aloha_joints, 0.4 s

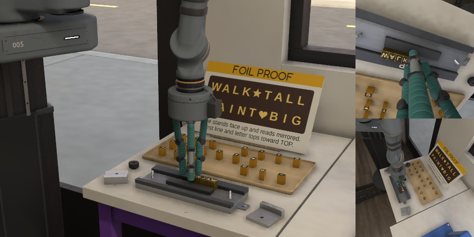R joints -31 -8 64 122 4 -7 45, 416 263 47, 1 0 -100, -10 -100 0, 26. Torso joints 867. Camera 1333 -431 587, -77 55 -34, 58 81 -1
[-0.547, -0.142, 1.118, 2.127, 0.066, -0.126, 0.785, 0.21, 0.867]

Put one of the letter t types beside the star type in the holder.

[-0.551, -0.190, 1.075, 2.122, 0.062, -0.075, 0.619, 0.23, 0.867]
